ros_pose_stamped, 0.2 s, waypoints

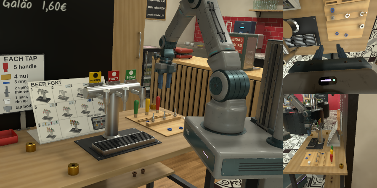R 178 -486 259, 0 1 -100, -86 -50 -1, 44. Base. Camera 531 971 581, -15 -96 -24, -99 14 6
pose: {position: {x: 0.1777, y: -0.4860, z: 0.2588}, orientation: {x: -0.867, y: 0.498, z: 0.002, w: 0.006}}
gripper: {position: 0.0439}
base: {forward: 0.0000, left: 0.0000, turn_left: 0.000}

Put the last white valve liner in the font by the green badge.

pose: {position: {x: 0.1399, y: -0.5152, z: 0.2323}, orientation: {x: -0.867, y: 0.498, z: -0.003, w: 0.002}}
